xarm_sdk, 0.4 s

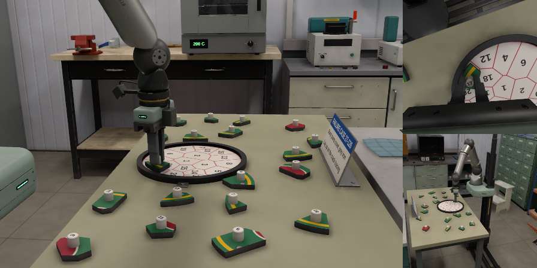R 363 290 38, 0 0 -100, 20 98 0, 16. Base. Camera 585 -591 354, -13 95 -28, 99 13 -2
arm.set_servo_cartesian([362.8, 290.3, 38.1, 179.8, 0.0, 168.3])
arm.set_gripper_position(124)
base.move(0.0, 0.0, 0.0)

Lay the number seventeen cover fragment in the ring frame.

arm.set_servo_cartesian([361.6, 289.0, 31.9, 179.8, 0.0, 168.3])
arm.set_gripper_position(0)
